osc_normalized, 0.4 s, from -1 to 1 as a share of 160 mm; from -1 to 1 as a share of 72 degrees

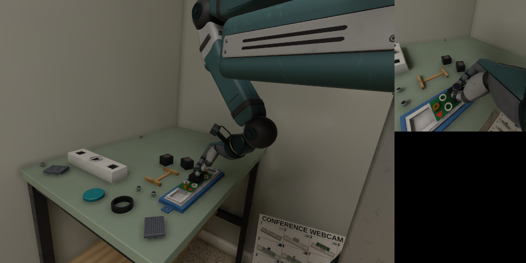R 347 57 859, 31 48 -82, 84 -54 0, 9, tips 14 29 125, 15 62 125, 6 44 67. Base. Camera -107 387 1133, 79 -55 -26, -55 -83 8

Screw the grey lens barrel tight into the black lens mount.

[0.006, 0.008, 0.000, -0.091, 0.038, 0.082, 1.00, 0.002, -0.013, 0.001, 0.004, 0.010, 0.001, 0.000, 0.000, 0.000, 0.000, 0.000, 0.000]
